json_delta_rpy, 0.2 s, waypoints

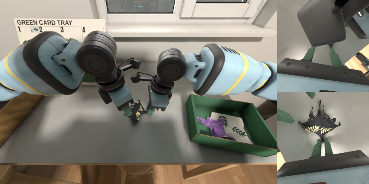R 484 -46 799, -2 19 -98, 100 0 -2, 12. L 462 48 848, 8 -15 -99, -86 -52 1, 48. Base. Head 0 46. Camera 241 0 1152, 70 0 -72, 0 -100 0

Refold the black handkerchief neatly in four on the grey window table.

{"right": {"position": {"x": 0.0, "y": 0.0, "z": 9.0}}, "left": {"position": {"x": -0.2, "y": -0.2, "z": 0.1}, "rotation": {"roll": 0.1, "pitch": 0.0, "yaw": -0.1}}, "base": {"forward": 0.1, "left": -0.1, "turn_left": 0.0}}
